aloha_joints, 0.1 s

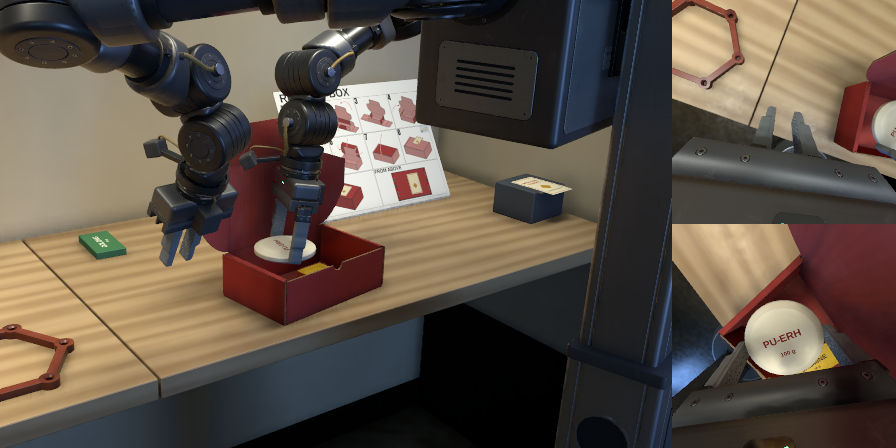R joints 78 1 -114 86 -57 -14 -64, 473 11 102, 8 14 -99, 85 -53 0, 102. L joints 82 41 -117 123 -55 -47 -23, 468 249 156, 44 -4 -90, -10 -100 0, 23. Torso joints 847. Base. Camera -368 955 590, 58 -74 -33, -78 -62 4
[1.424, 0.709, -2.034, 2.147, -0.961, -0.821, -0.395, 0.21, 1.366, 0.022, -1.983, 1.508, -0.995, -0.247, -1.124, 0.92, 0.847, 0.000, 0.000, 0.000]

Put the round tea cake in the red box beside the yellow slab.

[1.424, 0.711, -2.034, 2.149, -0.960, -0.822, -0.396, 0.21, 1.290, 0.003, -2.025, 1.394, -0.921, -0.260, -1.211, 0.84, 0.848, 0.000, 0.000, 0.000]
